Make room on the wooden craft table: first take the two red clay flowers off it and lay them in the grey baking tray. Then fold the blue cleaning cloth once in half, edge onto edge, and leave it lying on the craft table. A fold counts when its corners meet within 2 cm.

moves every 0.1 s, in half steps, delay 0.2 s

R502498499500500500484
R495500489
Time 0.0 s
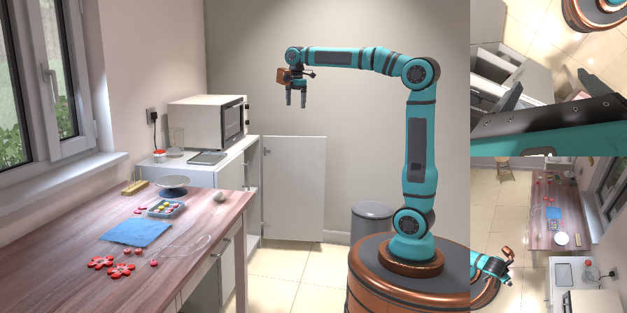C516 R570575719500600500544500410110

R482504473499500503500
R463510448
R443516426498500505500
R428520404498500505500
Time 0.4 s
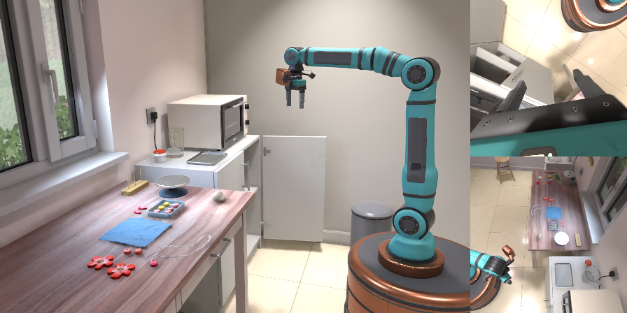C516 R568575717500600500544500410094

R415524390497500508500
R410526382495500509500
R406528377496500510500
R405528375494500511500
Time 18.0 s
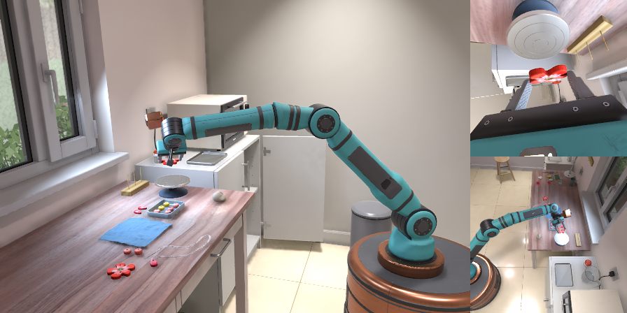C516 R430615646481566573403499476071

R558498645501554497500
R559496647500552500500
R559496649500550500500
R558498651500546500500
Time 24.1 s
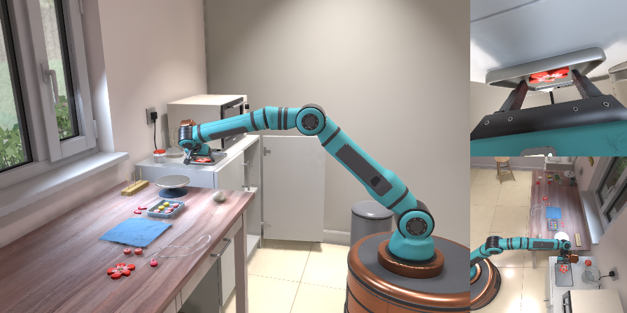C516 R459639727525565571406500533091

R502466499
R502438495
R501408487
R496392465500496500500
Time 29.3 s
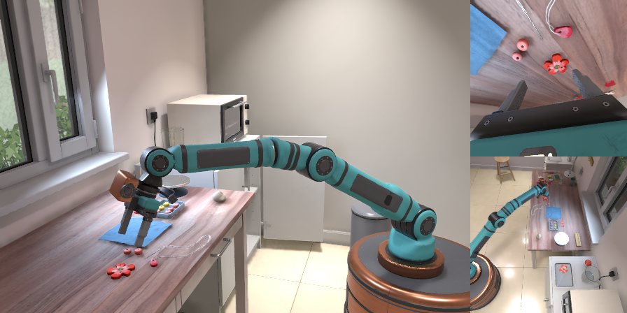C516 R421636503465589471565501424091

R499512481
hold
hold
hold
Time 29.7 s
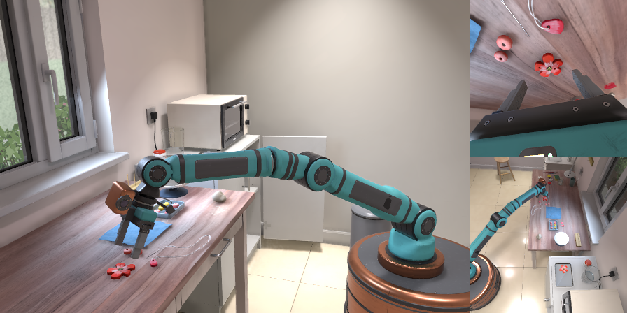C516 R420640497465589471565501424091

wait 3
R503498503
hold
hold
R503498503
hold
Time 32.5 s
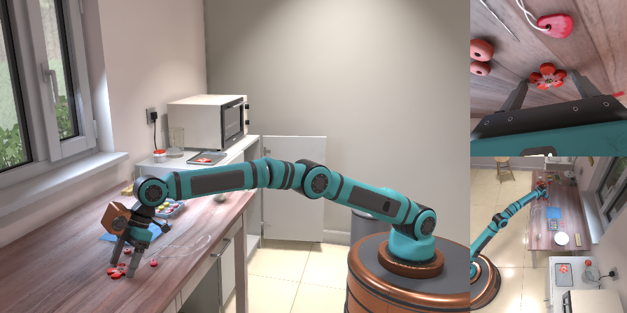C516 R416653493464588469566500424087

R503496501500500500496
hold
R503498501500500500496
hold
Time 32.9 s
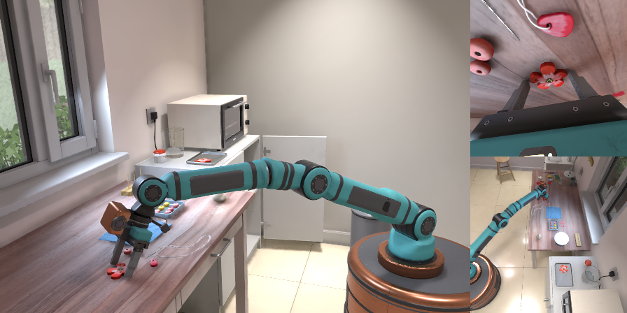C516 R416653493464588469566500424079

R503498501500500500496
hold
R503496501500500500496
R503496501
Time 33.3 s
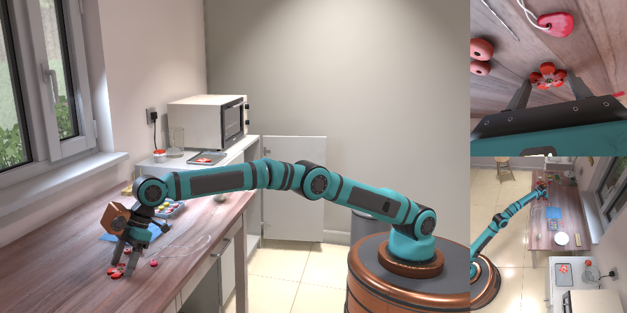C516 R416653493464588470566500424071

R503496501500500500496
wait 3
R509480505
R515458509
R526428520
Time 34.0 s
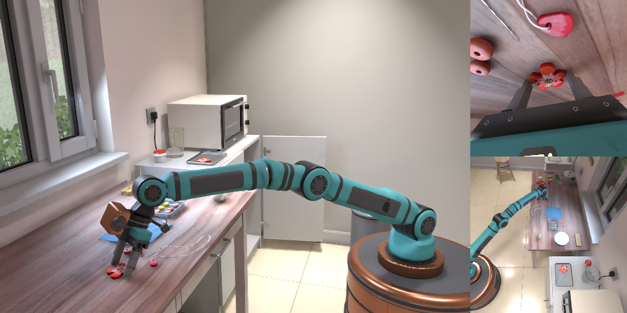C516 R416653493465588470566500424069

R532406535
R534396562498502501500
R535394589498506501500
R533404616500516500500
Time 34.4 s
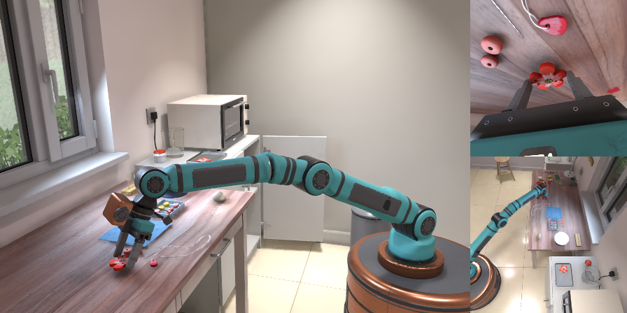C516 R418645495465588470566500424069

R531414632500524500500
R528424640500532500500
R527432645500536500500
R525440650500542500500
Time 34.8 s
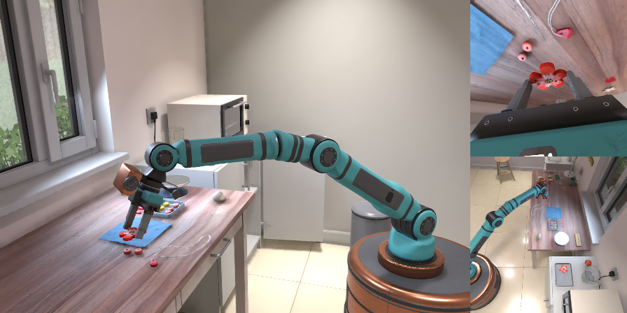C516 R423631510463588471561500421069

R527448653502544499500
R526458656502548499500
R528468657502550499500
R526478656503552501500
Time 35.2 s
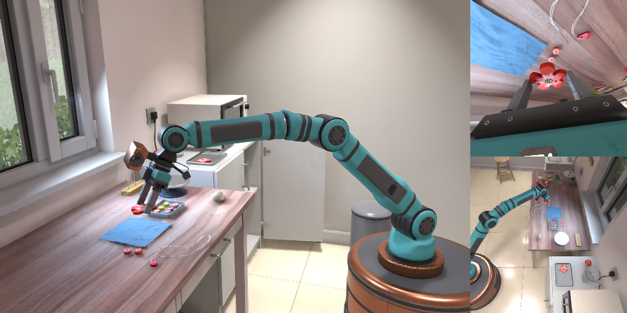C516 R426621532458588479543499410069

R527484653501552502500
R525490650503554501500
R526494645500554500500
R526496641502554499500
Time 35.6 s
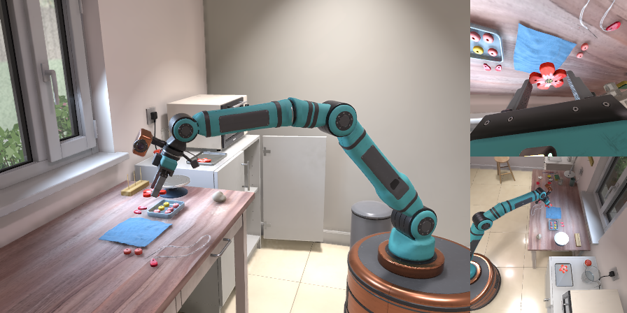C516 R430618556454588491518500402069

R525498639502554499500
R526496636502552499500
R525496635502552499500
R525496633502552499500
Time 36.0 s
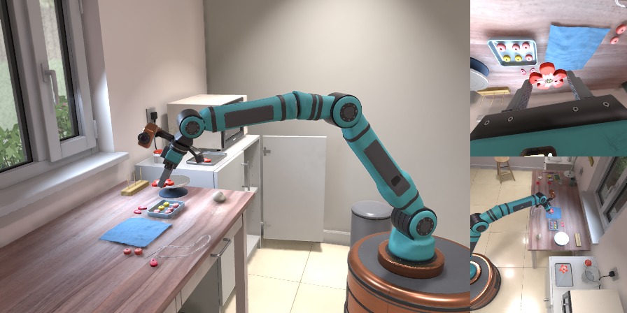C516 R434617578453588504490499400069

R524496631503554501500
R526498630503554501500
R526498630503554501500
R528496629500554500500
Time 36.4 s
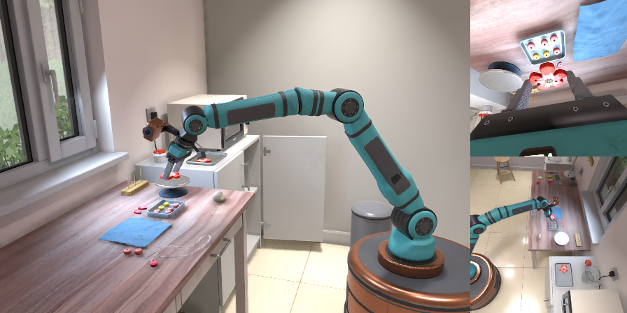C516 R437617599456588517463499407069

R528496629500554500500
R528496629500554500500
R528496629502552499500
R528496631502552499500
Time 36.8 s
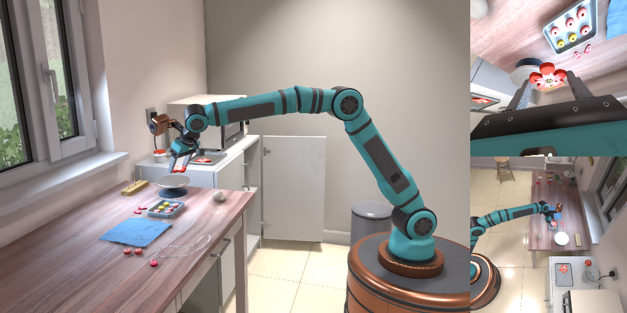C516 R441617619463588528439499421069

R528496631502552499500
R529496633502554499500
R528496636502554499500
R530496639502554499500
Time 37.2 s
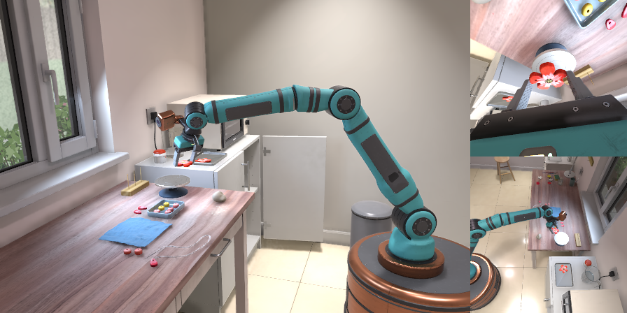C516 R445617638472589537419499441069

R531496643502552499500
R533496647502552499500
R533496649500552500500
R535496652500552500500
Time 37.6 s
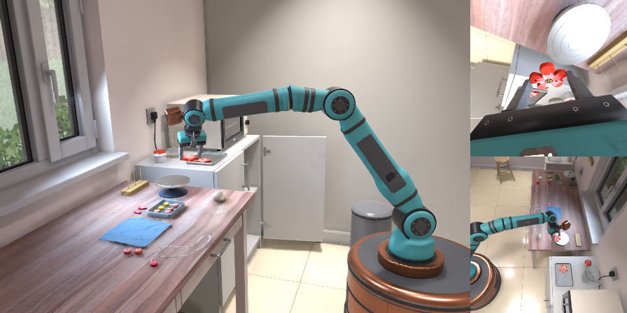C516 R449617660484588544406500466069

R533496653500550500500
R536496654502548499500
R533498653502544499500
R534496655502540499500
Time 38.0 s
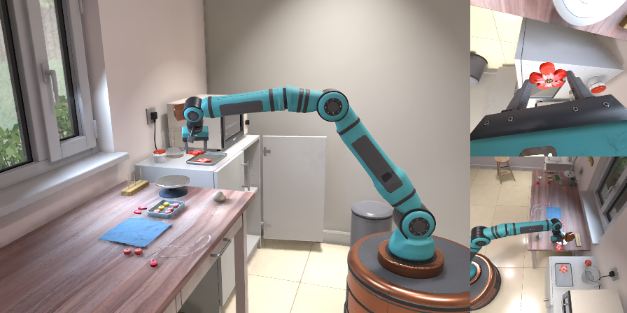C516 R454617683496589546400499493069

R534494655502536499500
R532496656502528499500
R531496654502520499500
R529504653502512499500
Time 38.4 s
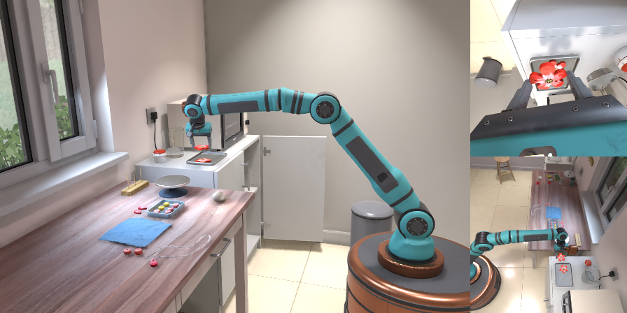C516 R458617706507589546401500515069

R528514646
R526532630
R521554608
R515570578501500502500
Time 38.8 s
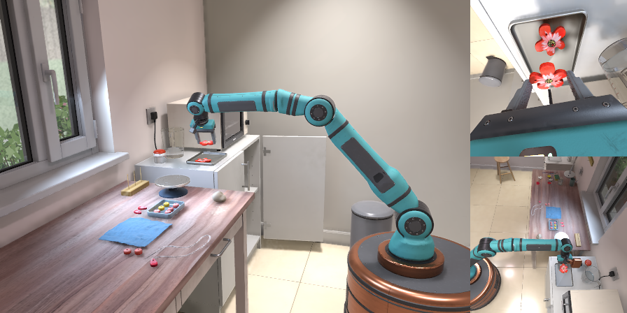C516 R463618730511588545403500524069

R511578552
R507576527
R505566513
R505554507
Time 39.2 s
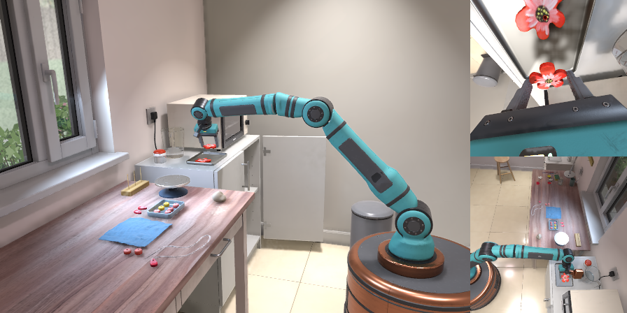C516 R465628744512588545403500524069

R503538503
R503522501
R502510499
hold
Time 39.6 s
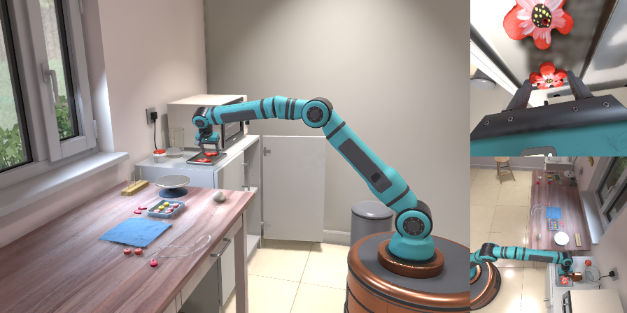C516 R465638746511588546403500524069

hold
hold
hold
hold
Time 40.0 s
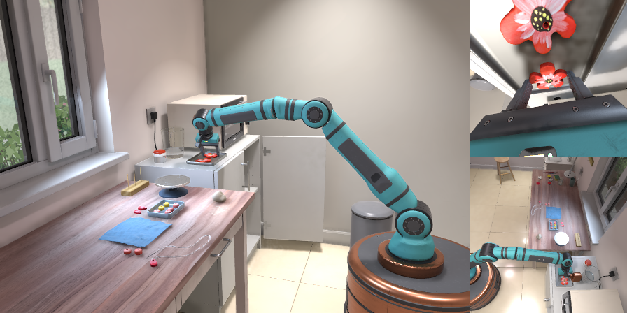C516 R465639746511588545403500524069

hold
R503494497
hold
hold
R501496497500500500519
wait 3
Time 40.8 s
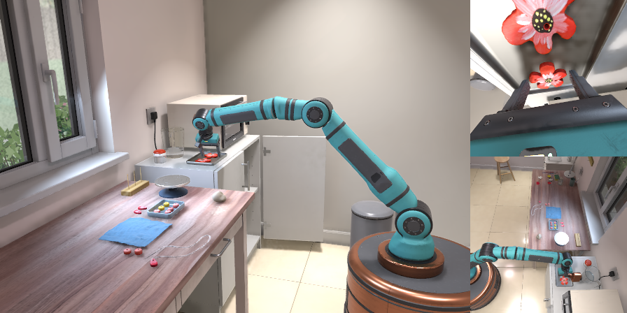C516 R465639746511588545403500524088

R504486498
R504466498
R501436493
R500408485
R495394461500498500500
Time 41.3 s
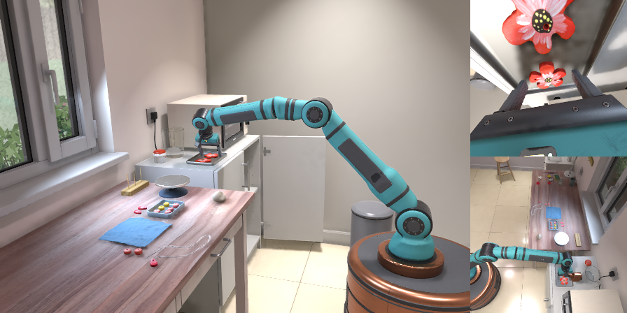C516 R465638746511588545403500524088

R490396428500494500500
R482416395497490499500
R478446368497484499500
R474474355497480497500
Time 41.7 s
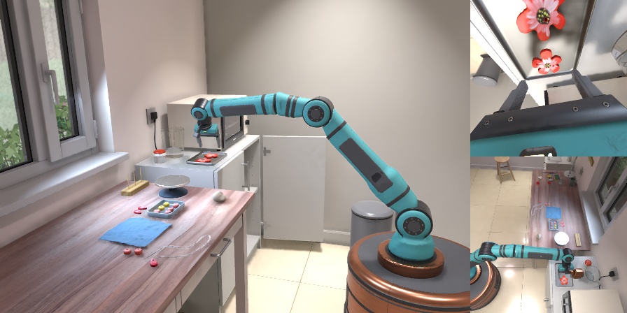C516 R464625741511588545403500524088

R474492348495476498500
R473498347495472498500
R473500347493470499500
R472504345493468499500
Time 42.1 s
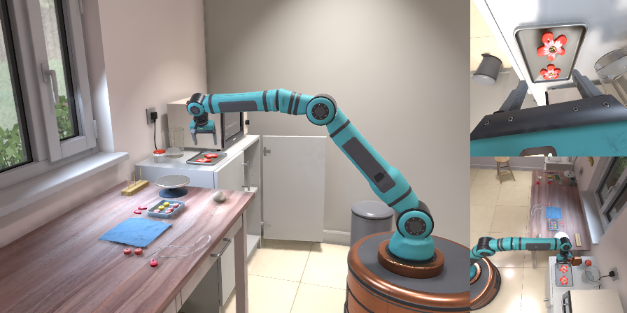C516 R460618721508589545401501514088

R472504345492466497500
R472502345492464497500
R472504345492464497500
R472504343492462497500
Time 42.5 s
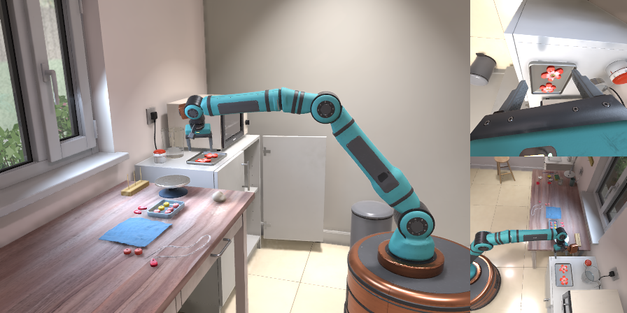C516 R456619698502590543400503498088

R472504345492462497500
R472502345492460497500
R472504345492460497500
R472504343492460497500
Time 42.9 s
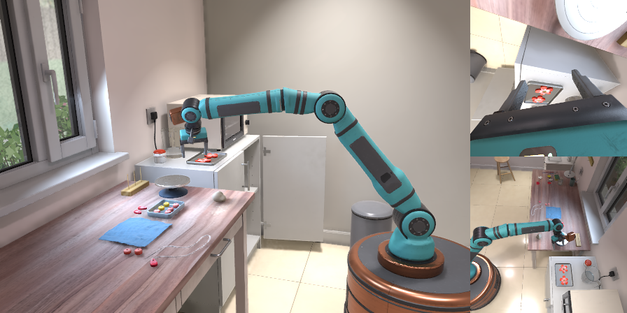C516 R451620674496592540403505478088

R472504343492460497500
R472504343490458498500
R474502342490458498500
R474502342490458496500
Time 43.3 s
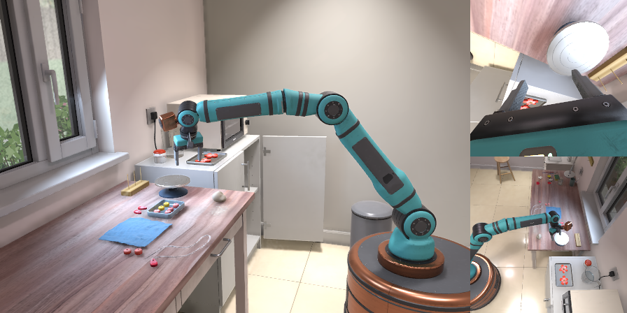C516 R446621650490593535409506458088

R474502342492460497500
R472504343492460497500
R474506342492460497500
R474502344492462497500
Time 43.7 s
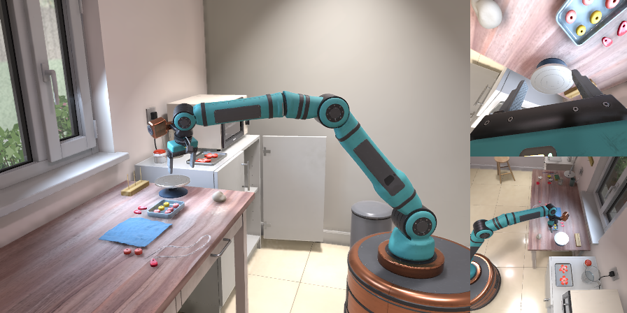C516 R442622626485595528421505439088

R474504344492464497500
R474504342492464497500
R474504344492466497500
R474508344492468497500
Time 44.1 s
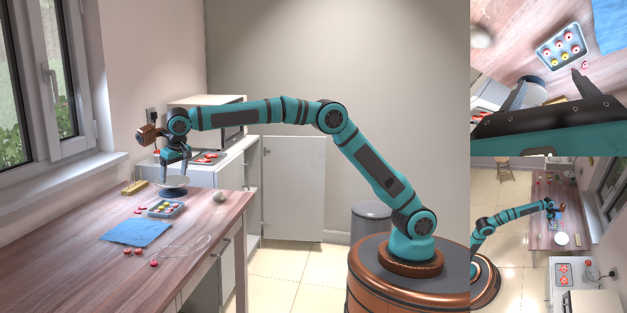C516 R437623603482596521435505424088

R476512343492470497500
R475520346493472499500
R475528346493474499500
R477538351495476498500
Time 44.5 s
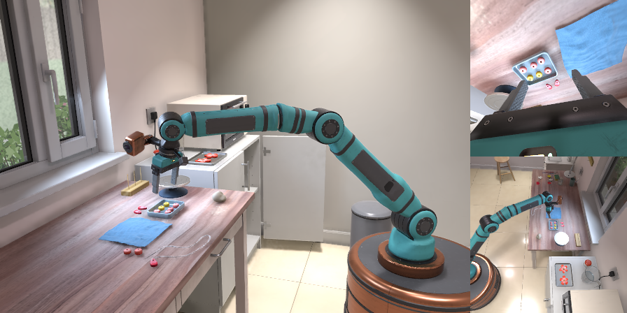C516 R433625579481597514450503414088

R476548354495482498500
R479556361497486499500
R479558372
R484558388
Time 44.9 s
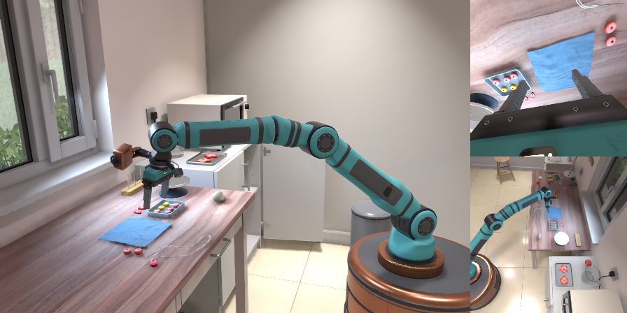C516 R429630556481598509462501408088

R485554407
R489546427
R493538447
R495524463
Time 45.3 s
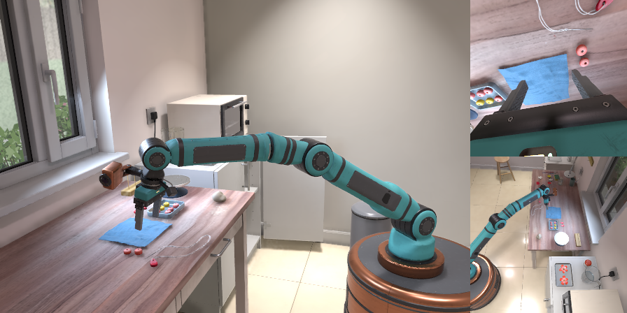C516 R426639538480598508465500406088

R500514478
hold
hold
hold
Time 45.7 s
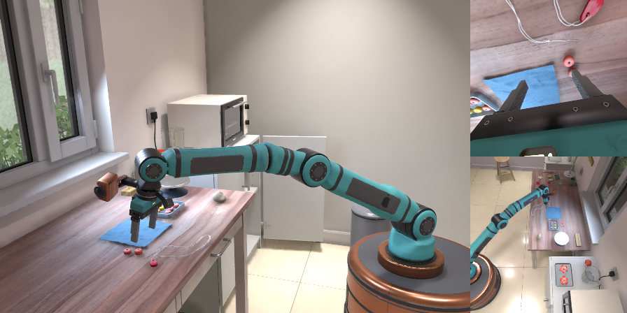C516 R424644530480598508465500406088

hold
hold
hold
R503498503
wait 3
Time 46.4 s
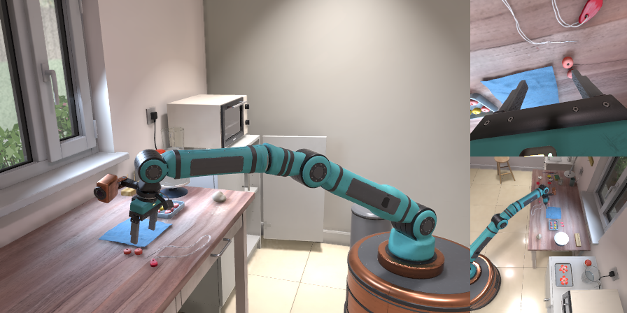C516 R424645530480598508465500406088

hold
R503498501500500500460
R503496501500500500460
R503496501500500500460
R503496501500500500460
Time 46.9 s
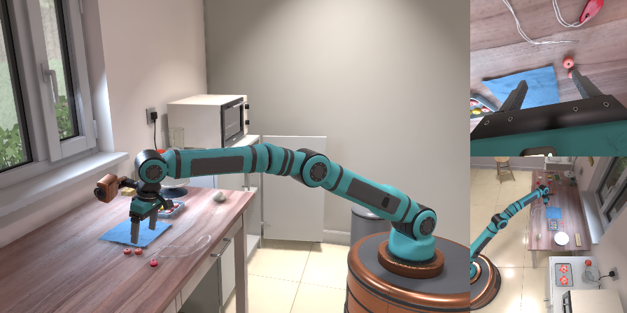C516 R424645530480598508465500406078

R503498501500500500473
hold
hold
hold
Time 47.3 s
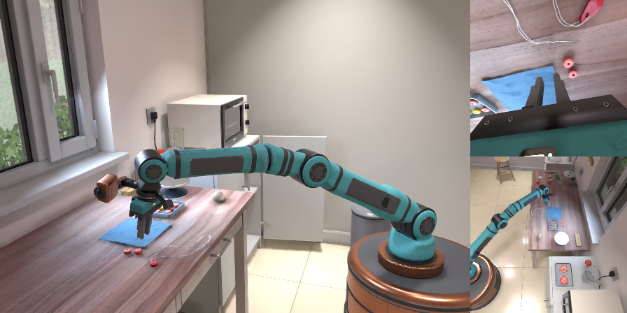C516 R424645530481598508465500406021

R501502502
R499510503
R494518502
R493524503
R493526503
R494526502
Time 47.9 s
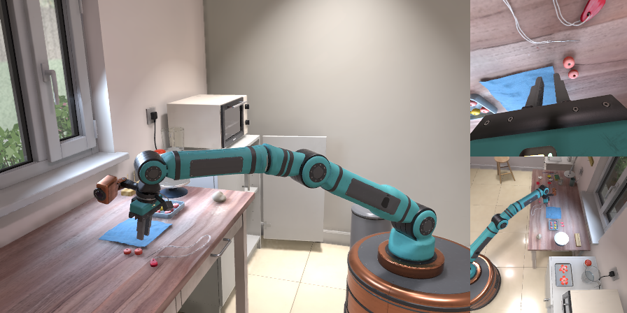C516 R424646530481598508465500406021

R498522501
R500520500
R500516500
R502512499
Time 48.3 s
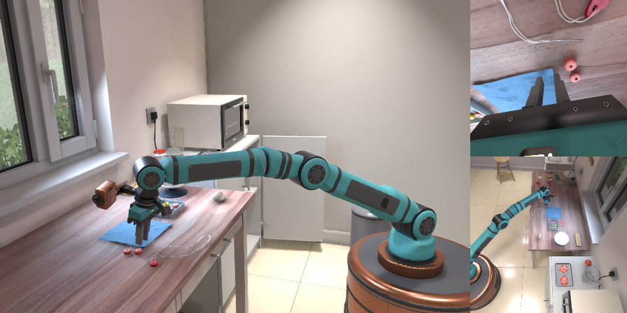C516 R422651531481598508465500407021

R503508501
R503504501500498500500
hold
hold
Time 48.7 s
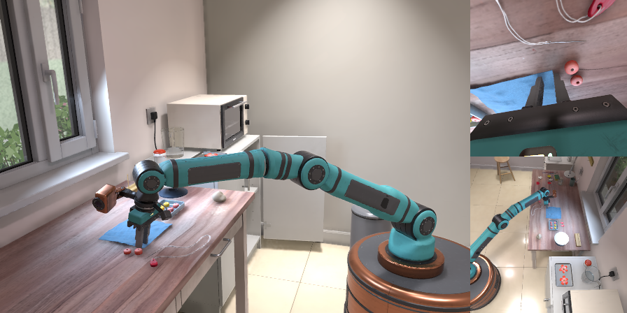C516 R422653531481598508465500407021

hold
R503500501500500500493
R503502501
R503502501500500500493
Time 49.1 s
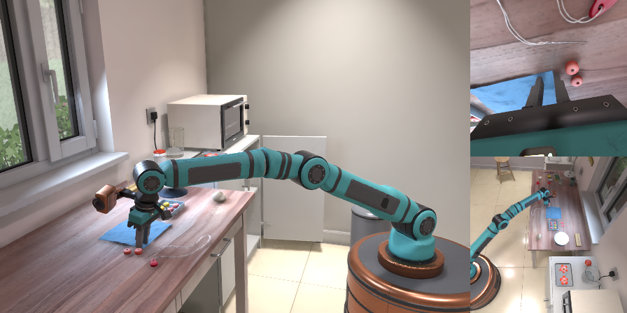C516 R422653531481598507465500406021

R503504501500500500495
R503504501500500500496
hold
R502504499500500500497
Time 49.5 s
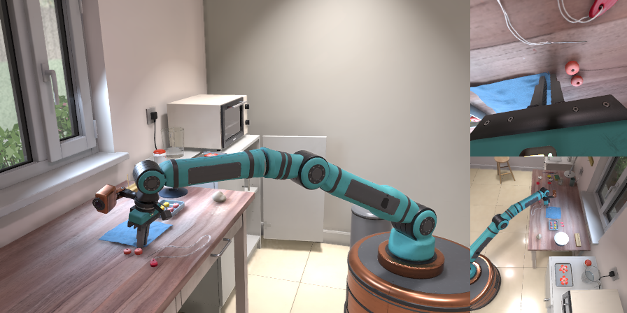C516 R422653531481598507465500406005

hold
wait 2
R499494507
R495482515
R490466528498500501500
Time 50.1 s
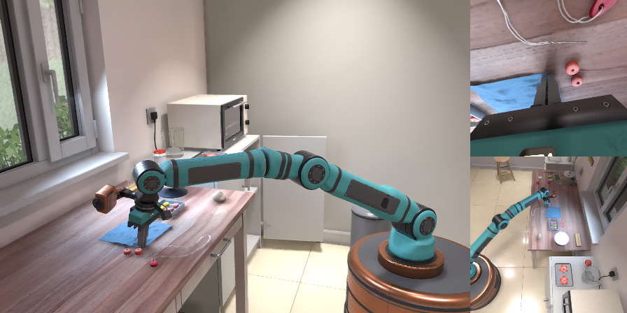C516 R422653531481598507465500406002

R489452537496500502500
R489444546492500501500
R489448552489500500500
R491454558487500499500
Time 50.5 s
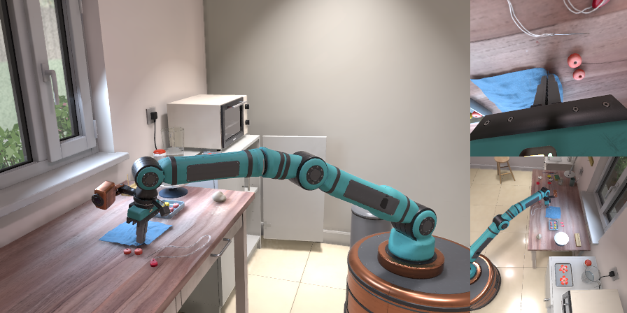C516 R421650534481598507465500406002

R493462561484500498500
R496468564482500499500
R498474568480500498500
R500482569478500498500
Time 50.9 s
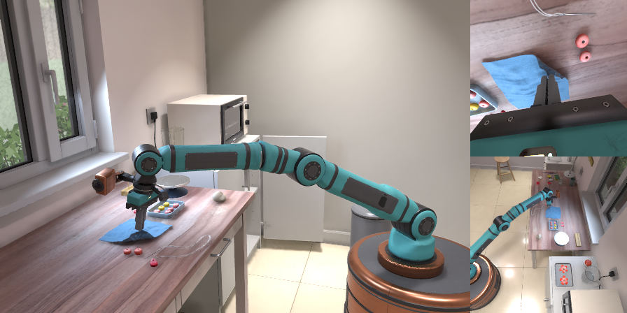C516 R419643542481598501465494406002

R500484569478500498500
R503490570476500499500
R505492569478500498500
R511496569478500498500
